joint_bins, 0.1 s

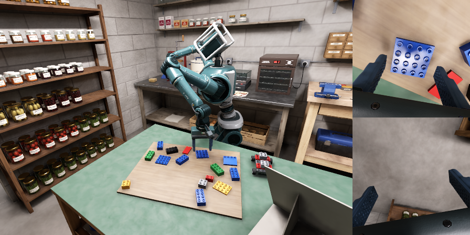R joints -21 130 27 110 -54 78 -146, 396 -309 218, 0 0 -100, 0 100 0, 110. L joints 123 16 105 133 80 52 -43, 129 494 50, 1 -1 -100, 99 13 0, 73. Torso joints 362. Base. Camera 136 1304 597, 13 -90 -41, -99 -13 -5

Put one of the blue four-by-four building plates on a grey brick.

128 128 128 128 128 128 128 255 126 132 134 126 134 124 125 170 128 128 128 128
